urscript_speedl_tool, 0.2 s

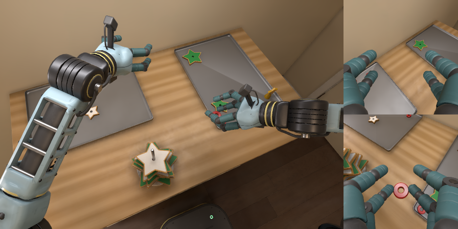R 146 486 261, -67 64 39, 50 0 86, 36, tips 19 -26 131, 19 26 131, -19 20 133, -19 -19 133. L -93 385 388, 28 50 82, 95 0 -32, 71, tips 19 44 131, 19 -43 131, -19 -46 131, -19 46 131. Base. Camera 668, 3 89 45, 100 -4 0

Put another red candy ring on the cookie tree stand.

speedl(in_tool([0.119, -0.190, 0.041, 0.54, 0.11, -0.41]), a=5) # right
rq_move(173) # right
set_thumb([0.000, 0.000, 0.000]) # right
set_index([0.000, 0.000, 0.000]) # right
set_middle([0.000, 0.000, 0.000]) # right
set_ring([0.000, 0.000, 0.000]) # right
speedl(in_tool([-0.001, -0.002, -0.001, 0.00, 0.00, 0.00]), a=5) # left
rq_move(93) # left
set_thumb([0.000, 0.000, 0.000]) # left
set_index([0.000, 0.000, 0.000]) # left
set_middle([0.000, 0.000, 0.000]) # left
set_ring([0.000, 0.000, 0.000]) # left
set_base([0.000, 0.000, 0.00])
